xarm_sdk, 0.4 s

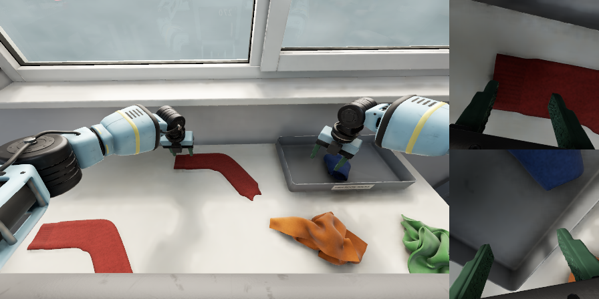R 553 -359 879, 0 0 -100, -64 -77 0, 74. L 641 173 821, 20 1 -98, 2 -100 -1, 58. Base. Head 0 48. Camera 155 0 1380, 67 0 -74, 0 -100 0
right.set_servo_cartesian([553.1, -358.7, 879.3, -179.9, 0.0, -39.7])
right.set_gripper_position(572)
left.set_servo_cartesian([641.0, 173.4, 820.9, -179.4, -11.5, 0.9])
left.set_gripper_position(452)
base.move(0.0, 0.0, 0.0)
head.move(0.0, 48.0)

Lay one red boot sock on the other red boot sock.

right.set_servo_cartesian([538.3, -295.8, 885.6, -180.0, 0.5, -44.0])
right.set_gripper_position(464)
left.set_servo_cartesian([640.9, 176.0, 815.9, -179.4, -11.5, 0.9])
left.set_gripper_position(428)
base.move(0.0, -0.1, 0.0)
head.move(0.0, 47.9)
